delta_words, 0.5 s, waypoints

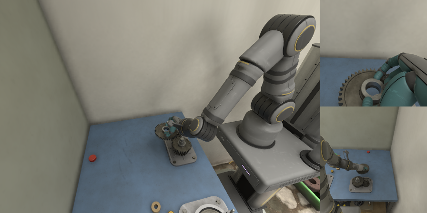R 18 456 435, -62 77 11, 17 0 98, 19, tips 12 18 91, 15 60 92, 6 38 53. Base. Camera 586, 0 60 80, 100 1 0

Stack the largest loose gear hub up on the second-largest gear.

R right 70 down 15 near 16 cw 12 close 15t504515494i502485493m500500500 B500500500
